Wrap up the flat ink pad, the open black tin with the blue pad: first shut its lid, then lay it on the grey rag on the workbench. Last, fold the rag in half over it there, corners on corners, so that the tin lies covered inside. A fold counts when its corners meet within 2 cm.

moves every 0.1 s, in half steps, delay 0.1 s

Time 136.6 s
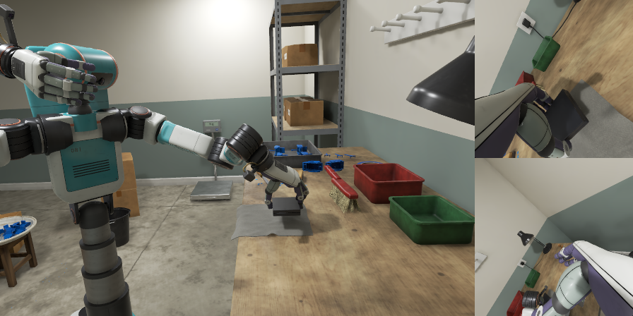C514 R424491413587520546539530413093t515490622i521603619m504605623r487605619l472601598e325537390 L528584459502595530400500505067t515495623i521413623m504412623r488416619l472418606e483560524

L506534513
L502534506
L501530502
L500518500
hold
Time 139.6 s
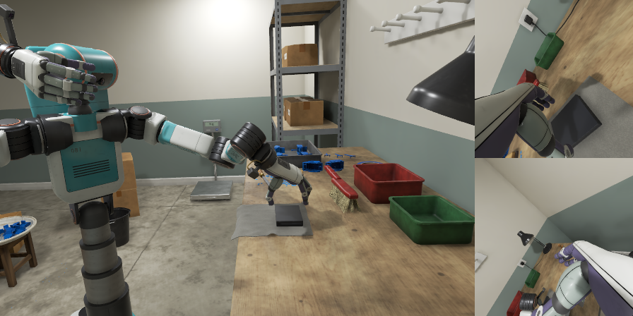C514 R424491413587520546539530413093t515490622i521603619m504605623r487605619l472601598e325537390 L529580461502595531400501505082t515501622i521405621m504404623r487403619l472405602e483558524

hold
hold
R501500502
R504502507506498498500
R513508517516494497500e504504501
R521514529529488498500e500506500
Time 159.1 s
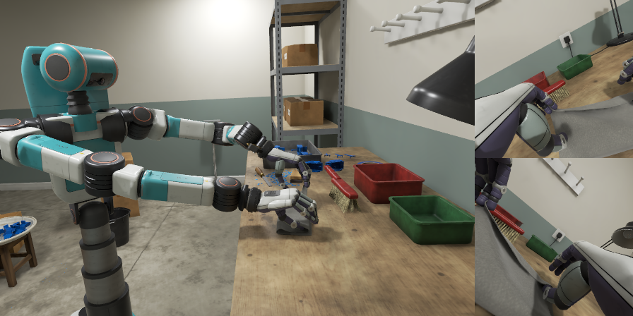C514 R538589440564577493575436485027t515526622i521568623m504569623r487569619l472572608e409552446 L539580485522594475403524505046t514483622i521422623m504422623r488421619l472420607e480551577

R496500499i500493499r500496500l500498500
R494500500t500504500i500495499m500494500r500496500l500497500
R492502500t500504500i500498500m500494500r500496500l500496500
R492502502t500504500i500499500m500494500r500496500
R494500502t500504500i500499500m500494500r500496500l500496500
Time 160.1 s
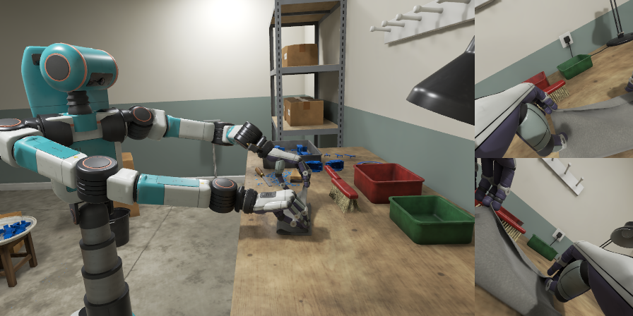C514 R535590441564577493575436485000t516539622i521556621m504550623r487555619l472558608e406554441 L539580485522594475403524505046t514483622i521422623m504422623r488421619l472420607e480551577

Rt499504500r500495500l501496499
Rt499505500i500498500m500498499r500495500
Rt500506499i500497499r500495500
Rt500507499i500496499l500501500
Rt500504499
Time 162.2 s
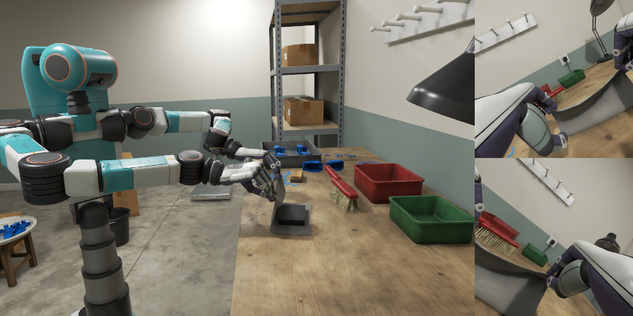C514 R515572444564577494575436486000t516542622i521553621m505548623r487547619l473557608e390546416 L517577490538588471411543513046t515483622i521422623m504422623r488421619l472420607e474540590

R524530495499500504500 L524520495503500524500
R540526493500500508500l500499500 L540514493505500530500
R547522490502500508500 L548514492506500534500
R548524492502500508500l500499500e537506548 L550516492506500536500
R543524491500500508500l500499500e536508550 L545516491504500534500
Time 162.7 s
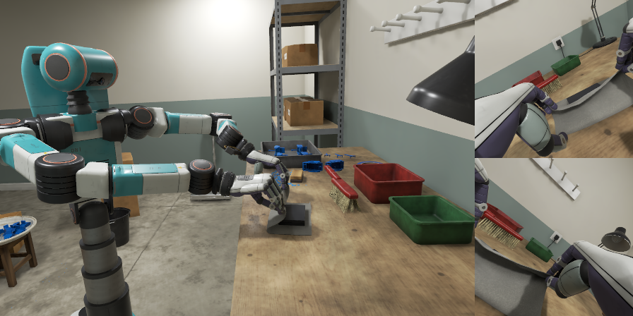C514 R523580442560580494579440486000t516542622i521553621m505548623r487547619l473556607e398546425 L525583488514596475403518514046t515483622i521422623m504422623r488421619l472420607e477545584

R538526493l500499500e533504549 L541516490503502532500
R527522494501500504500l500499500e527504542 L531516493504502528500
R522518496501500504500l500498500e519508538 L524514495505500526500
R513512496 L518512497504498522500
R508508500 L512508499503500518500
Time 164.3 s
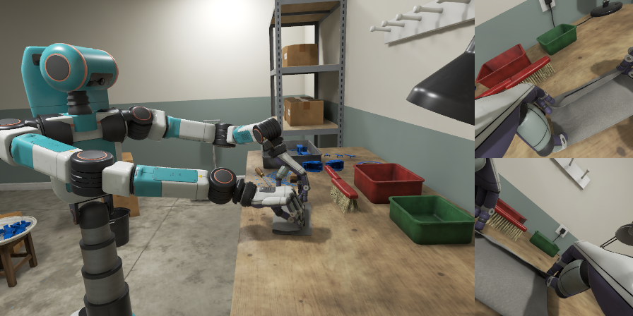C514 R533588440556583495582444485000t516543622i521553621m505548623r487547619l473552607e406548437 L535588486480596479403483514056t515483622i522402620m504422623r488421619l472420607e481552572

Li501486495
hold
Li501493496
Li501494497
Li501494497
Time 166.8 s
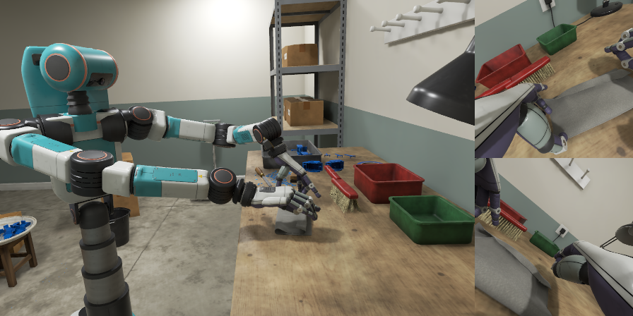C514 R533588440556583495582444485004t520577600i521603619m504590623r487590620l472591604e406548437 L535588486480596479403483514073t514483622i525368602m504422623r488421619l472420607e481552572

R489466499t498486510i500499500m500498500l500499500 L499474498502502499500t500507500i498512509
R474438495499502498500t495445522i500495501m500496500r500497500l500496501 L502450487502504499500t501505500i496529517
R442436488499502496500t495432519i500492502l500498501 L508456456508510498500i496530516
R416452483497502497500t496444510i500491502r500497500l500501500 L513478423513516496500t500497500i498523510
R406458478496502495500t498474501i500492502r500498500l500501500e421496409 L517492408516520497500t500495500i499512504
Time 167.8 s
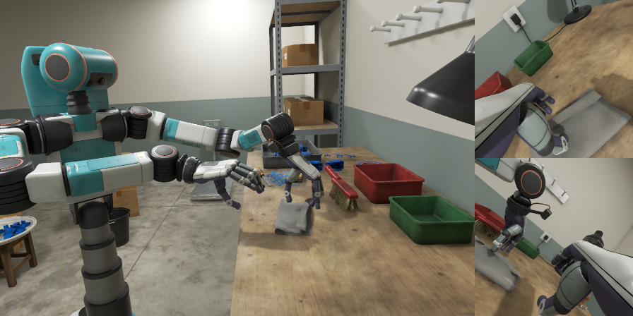C514 R496565432562578489576437485061t515509622i521585623m504586622r487586620l472587605e374543403 L539585461480598497406482529056t515485622i521406622m504422623r488421619l472420607e486555540

R445478489t500499500e453494474 L495514491t500498500i500507501
R460484491499500498500t500501500e465494481 L498504499i500510501
R478492496t500502500 Li500511500
Rt500501500 Li500507500
Li500506500
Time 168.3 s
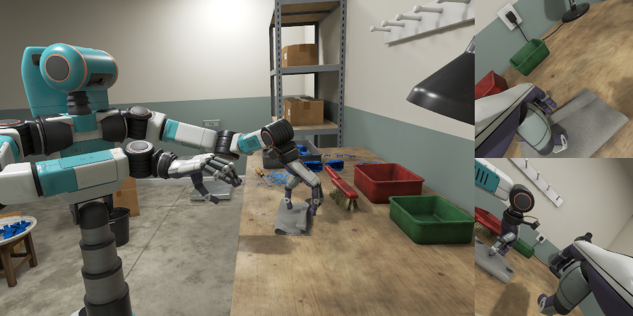C514 R487561430563576488575436485059t515510622i521584623m504585623r487586620l472587605e366543398 L538587460481598497406482529048t515483622i521419623m504422623r488421619l472420607e486556540

Lt500497499m500501500
Lt500501500m500500501
L494500502t500498500i500502500m500501500
L491500505t500501500i500500501m500499500
L487498506t500501500i500499500
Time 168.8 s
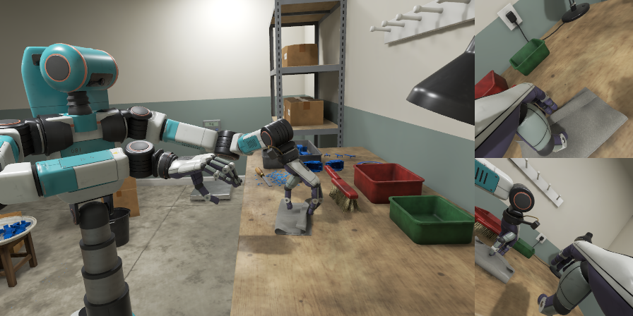C514 R487561430563577488575436485060t515510622i521584623m504585623r487586620l472587605e366542398 L537587460481598497406482529044t515482622i521422623m504423623r488421619l472420607e486556541

L485498505i500499500
L482498503
L485498505
L487498504
L488500503e501494510
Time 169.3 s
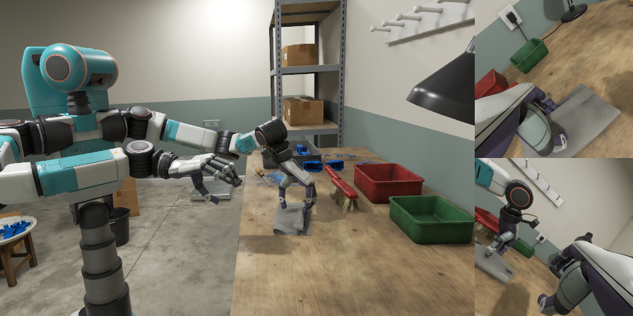C514 R487561430563577488575436485060t515510622i521584623m504585623r487586620l472587605e366542398 L533587461481598496406483529046t515483622i521421623m504421623r488421619l472420607e486557543

L490500503
L492498502m500501500
L496500501
hold
hold
hold
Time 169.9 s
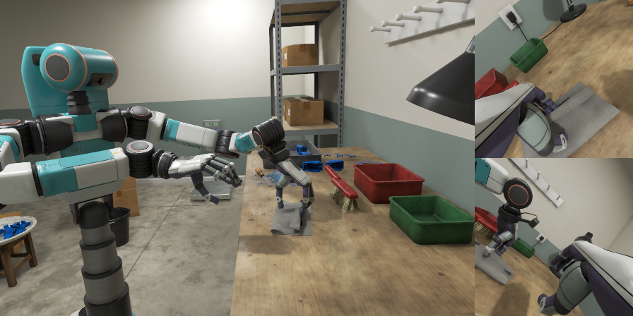C514 R487561430563577488575436485060t515510622i521584623m504585623r487586620l472587605e366542398 L532587462481598496406482529046t515483622i521421623m504422623r488421619l472420607e486556545

L507476502499500498500
L512456507496500495500
L516464525488498489500
L514486542480496481500
L513500550475496478500
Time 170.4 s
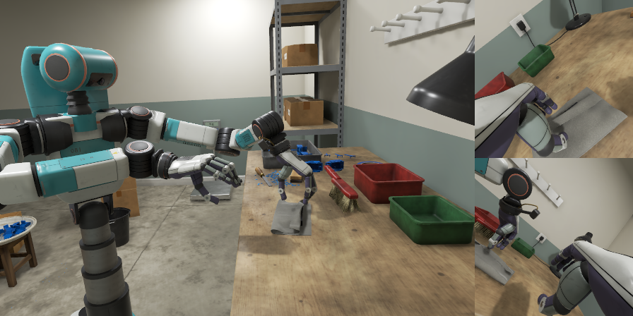C514 R487561430563577488575436485060t515510622i521584623m504585623r487586620l472587605e366542398 L535581466489599488404493529046t515483622i521421623m504422623r488421619l472420607e486555553

L511506551475496478500
L510508549475496478500
L508508550475496478500
L508508550475496478500
L510510547477496478500
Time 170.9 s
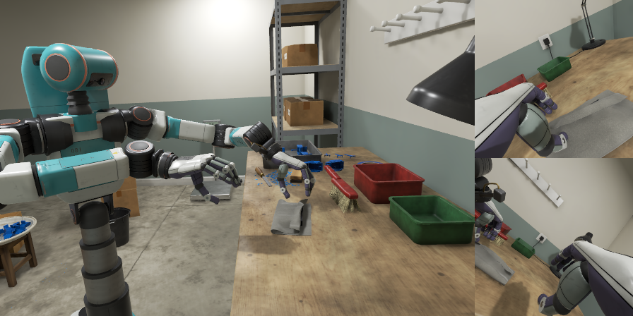C514 R487561430563577488575436485060t515510622i521584623m504585623r487586620l472587605e366542398 L539583479511593465405520523046t515483622i521421623m504422623r488421619l472420607e479551578

L509510543479496479500
L507508538481498485500
L504504522489500491500
hold
hold
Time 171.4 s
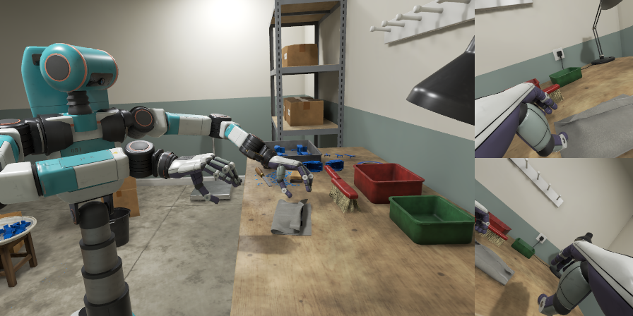C514 R487561430563577488575436485060t515510622i521584623m504585623r487586620l472587605e366542398 L541584486523586454408535519046t515483622i521421623m504422623r488421619l472420607e475544589

hold
hold
Lt515492501i501490499m500495501
Lt539474495i502469493m500483501r499489500l499496499
L498498501t551453480i504453482m500450492r497466495l496487496
Lt537438464i505452473m500438477r496451484l491471486
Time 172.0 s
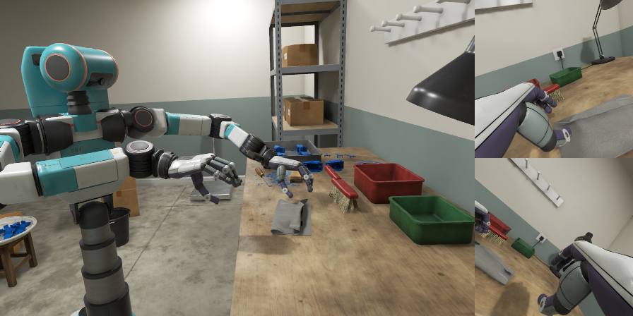C514 R487561430563577488575436485060t515510622i521584623m504585623r487586620l472587605e366542398 L541585486523586454408534519048t543469621i522401620m504410624r487415620l472418606e475544588

Lt503435456m500451475r496455478l490468480
Ll493475480
Lt485480487i500497496m500496496r499490491l497491491
Lt494500502i497507507m500505505r499495495l499498497
Lt497514510i491535524m499540522r500516512l500506506
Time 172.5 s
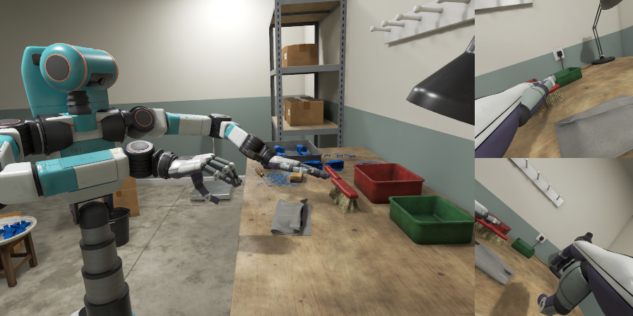C514 R487561430563577488575436485060t515510622i521584623m504585623r487586620l472587605e366542398 L541584486523586454408534519024t559398575i526362595m504354601r483363598l461383585e475544588

Lt489528513i492565527m500584513r503562520l504532517
Lt478539507i496575515m502595484r507592499l513567508
Lt468544495i499550502m503567470r508583472l516573485
Lt476532493l511551472
Lt486517494l507520479
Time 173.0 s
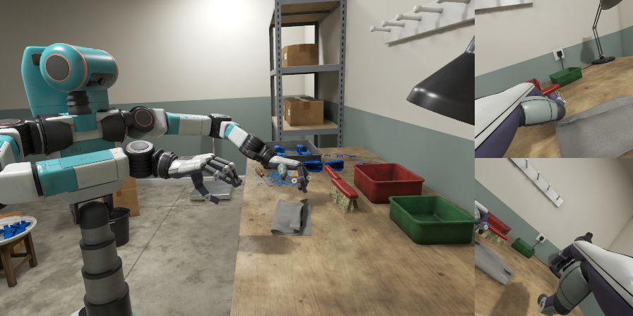C514 R487561430563577488575436485060t515510622i521584623m504585623r487586620l472587605e366542398 L541585486523586454408534519000t531444584i518443621m506458597r490460596l472457590e475544588

Lt495503497i500503499m500504493r500505492l505504492
L498502501t497502498i500506498m500503494r500503493l503502494
L494512502m500502495r500502494l502501495
L488524501
L492532500r500500498
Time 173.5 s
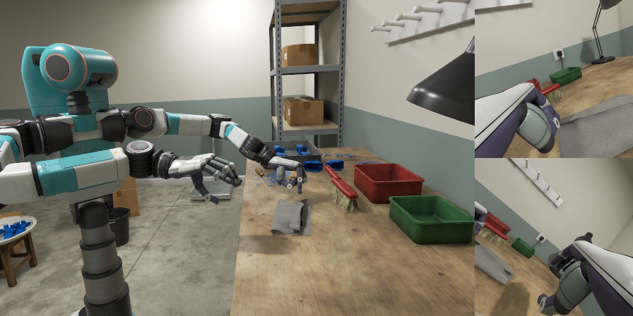C514 R487561430563577488575436485060t515510622i521584623m504585623r487586620l472587605e366542398 L540586486523586454408534519000t521455580i518450619m506463589r491469579l480468572e474544589

L499532498i500501500l500500499
L503526495
L502516493i500499500
L499508490i500499500
L498500486
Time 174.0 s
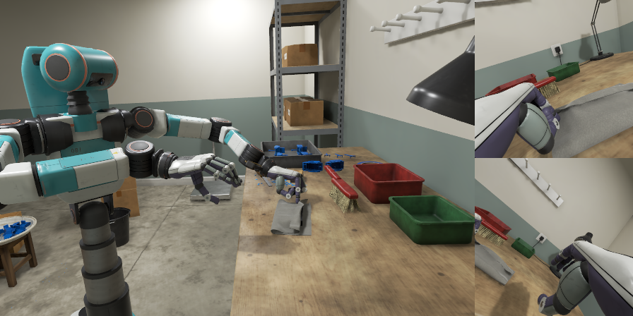C514 R487561430563577488575436485060t515510622i521584623m504585623r487586620l472587605e366542398 L540594485523586454408534519000t521455580i518450619m506463588r491469578l480468571e474549587

L499494484i500502500
L499492484i500503499
L497490484i500501500
L497488484i500499500
L497488484
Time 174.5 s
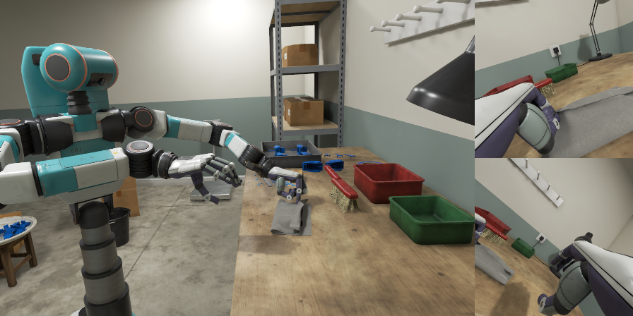C514 R487561430563577488575436485060t515510622i521584623m504585623r487586620l472587605e366542398 L540592481523586454408534519000t521455580i518452619m506463588r491469578l480468571e475553584

L497488482
L494492481
L494494479
L493496477
L493498475
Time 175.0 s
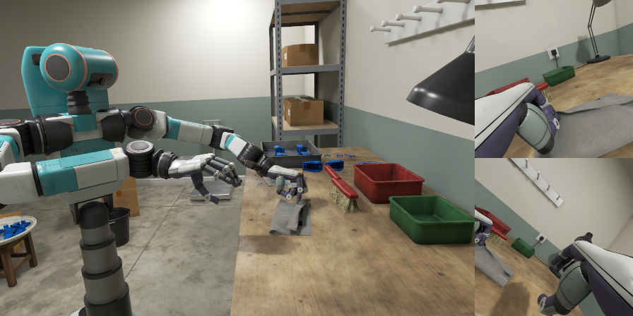C514 R487561430563577488575436485060t515510622i521584623m504585623r487586620l472587605e366542398 L539590475523586454408534519000t521455580i518451619m506463588r491469578l480468571e476557579

L493498477e505510482
L493500483
L495498491
hold
hold
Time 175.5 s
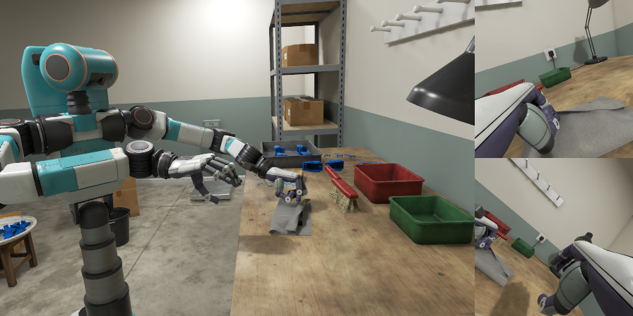C514 R487561430563577488575436485060t515510622i521584623m504585623r487586620l472587605e366542398 L537590471523586454408534519000t521455580i518451619m506463588r491469578l480468571e477559576

hold
L503498497
L506496492
L506496486
L505496480
L498498473
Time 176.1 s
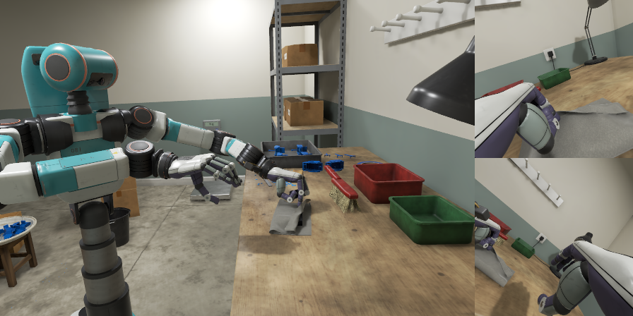C514 R487561430563577488575436485060t515510622i521584623m504585623r487586620l472587605e366542398 L538589468523586454408534519000t521455580i518451619m506463588r491469578l480468571e478561573

L495498470
L493498469
L491498469
L490498467
L489500468
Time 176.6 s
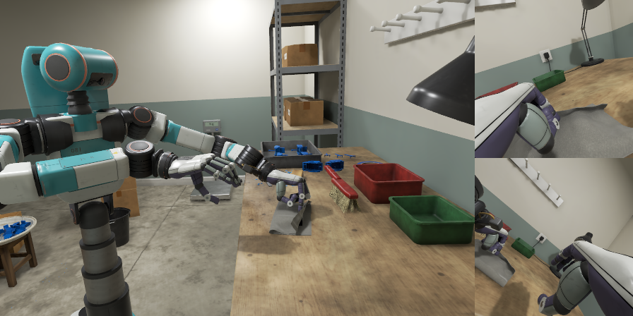C514 R487561430563577488575436485060t515510622i521584623m504585623r487586620l472587605e366542398 L537589459523586454408534519000t521455580i518451619m506463588r491469578l480468571e479565565

L489500470
L490498474
L489498478
L493498483
L495498491
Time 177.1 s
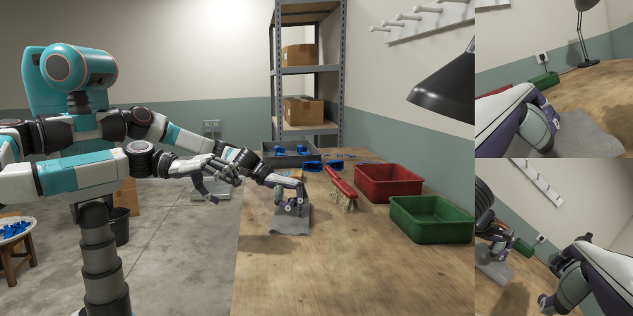C514 R487561430563577488575436485060t515510622i521584623m504585623r487586620l472587605e366542398 L534589452523586454408534519000t521455580i518451619m506463588r491469578l480468571e479569558

hold
hold
hold
L500474500
L497446503e511476501
L483432513501498498500e513468509
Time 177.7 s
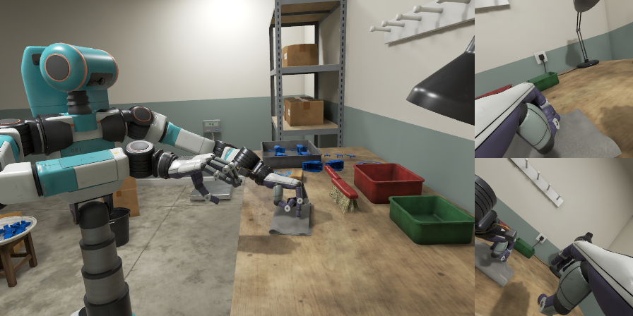C514 R487561430563577488575436485060t515510622i521584623m504585623r487586620l472587605e366542398 L534585452523586454408534519000t521455580i518451619m506463588r491469578l480468571e480566558

L469430522505496496500
L453434531509496495500
L442442538513496494500
L437446541512494492500
L438448539512494492500
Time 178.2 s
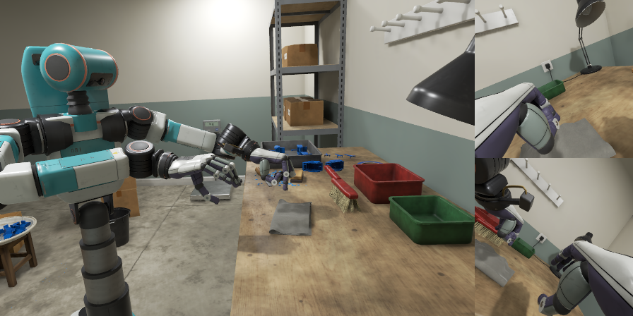C514 R487561430563577488575436485060t515510622i521584623m504585623r487586620l472587605e366542398 L523568460528588461409537518000t521455580i518451619m506463588r491469578l480468571e482559563

L446454535513496494500
L453460531511496495500
L462468526507496496500
L470476519506498498500e504484501
L484486511
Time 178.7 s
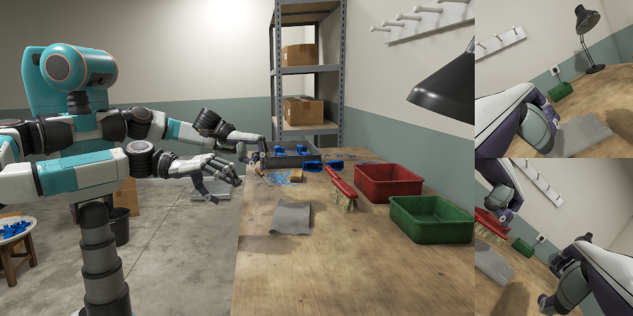C514 R487561430563577488575436485060t515510622i521584623m504585623r487586620l472587605e366542398 L510558468535589470410541517000t521455580i518451619m506463588r491469578l480468571e483555564

L495494504502500499500
hold
hold
L500500500i500502500
Lt499501507i499494502m500499502r500500501
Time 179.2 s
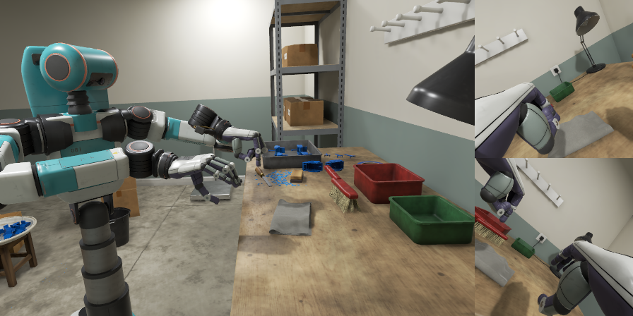C514 R487561430563577488575436485060t515510622i521584623m504585623r487586620l472587605e366542398 L509556469535589471411541518000t521455580i518451619m506463588r491469578l480468571e483554564

Lt497510526i499475504m499490516r499495515l500499505
Lt495534540i501458503m498464532r497477536l497488523
Lt495551533i503460499m496444530r497451541l493461534
Lt497543517i504470496m499446517r498439526l493442524
Lt499525503i503484496m501466504r499448507l495443504
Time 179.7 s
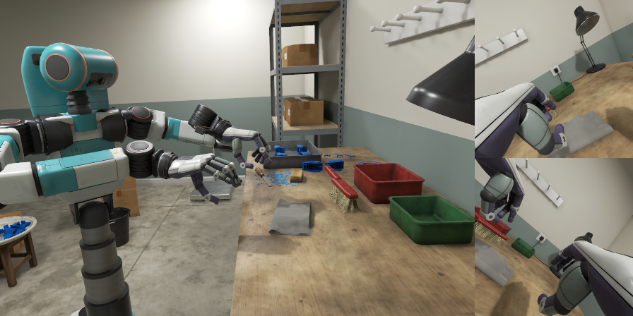C514 R487561430563577488575436485060t515510622i521584623m504585623r487586620l472587605e366542398 L509556469535589471410541518064t516493622i519408622m502420622r488436619l476445602e483554564

Lt499511500m501484500r500474498l498468494
Lr500488497l500486494
Ll500495498
hold
hold
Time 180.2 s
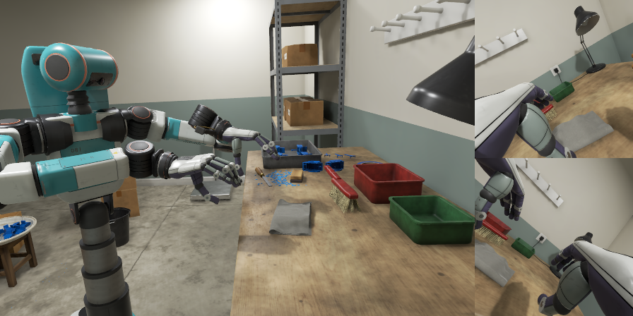C514 R487561430563577488575436485060t515510622i521584623m504585623r487586620l472587605e366542398 L509556469535589471411541518093t515510622i521397619m503396623r488395620l472399598e483554564

Lr500499500
hold
hold
hold
hold
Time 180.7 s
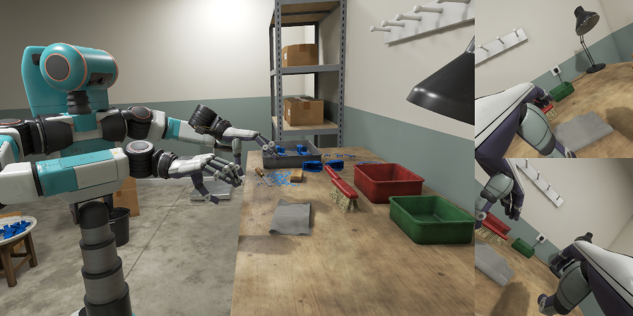C514 R487561430563577488575436485060t515510622i521584623m504585623r487586620l472587605e366542398 L509556469535589471411541518093t515510622i521397619m503395623r488394619l472398598e483554564

hold
hold
hold
hold
hold
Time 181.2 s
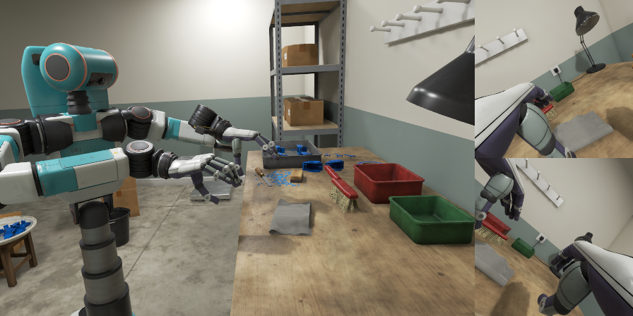C514 R487561430563577488575436485060t515510622i521584623m504585623r487586620l472587605e366542398 L509556469535589471411541518093t515510622i521397619m503396623r488394619l472398598e483554564

done
